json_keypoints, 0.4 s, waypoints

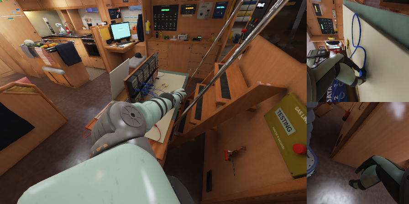R 133 -339 590, 0 0 -100, 99 17 0, 13, tips 13 22 105, 13 57 105, 6 37 62. L 450 652 848, -56 36 -74, -54 -84 0, 7, tips 13 -25 105, 13 -54 106, 5 -36 62. Base. Head 62 42. Camera 54 74 1468, 32 66 -68, 88 -47 -4
{"right": {"points": [132.8, -339.1, 710.3, 116.5, -341.9, 590.3, 148.8, -336.4, 590.3], "thumb": [12.6, 21.6, 104.6], "index": [12.8, 57.2, 105.1], "middle": [5.7, 36.7, 61.8]}, "left": {"points": [517.4, 607.9, 936.7, 442.8, 640.3, 847.5, 457.4, 663.0, 847.6], "thumb": [13.1, -25.4, 104.6], "index": [12.9, -53.7, 105.6], "middle": [5.3, -36.3, 61.9]}, "base": [0.0, 0.0, 0.000], "head": [1.084, 0.731]}

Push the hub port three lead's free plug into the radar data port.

{"right": {"points": [132.3, -339.0, 710.1, 115.7, -342.4, 590.2, 149.0, -336.8, 590.1], "thumb": [12.5, 20.9, 104.6], "index": [12.4, 58.3, 105.4], "middle": [5.6, 36.7, 61.9]}, "left": {"points": [517.4, 608.6, 937.0, 444.7, 643.2, 847.5, 455.4, 660.1, 847.6], "thumb": [13.0, -31.0, 103.5], "index": [13.5, -46.8, 104.6], "middle": [5.2, -36.5, 61.7]}, "base": [0.0, 0.1, 0.000]}
